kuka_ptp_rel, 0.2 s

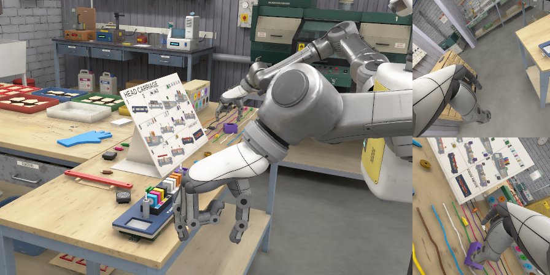R joints 82 102 -112 101 85 -18 1, 569 -658 76, 8 -23 -97, 96 29 1, 48, tips 11 6 134, 17 94 135, 7 47 80, -11 43 71. L joints 74 128 -80 141 73 -49 58, 433 509 230, 0 0 -100, -97 -24 0, 37, tips 13 -14 134, 16 -88 136, 7 -47 80, -11 -43 71. Torso joints 689. Base. Camera 348 1042 551, 17 -93 -31, -98 -20 5

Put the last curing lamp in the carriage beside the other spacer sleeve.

R: PTP_REL {A1 -2.38, A2 -1.50, A3 2.10, A4 -6.96, A5 16.12, A6 -0.51, A7 -17.80}
R: GRIP(48.0)
L: GRIP(37.3)
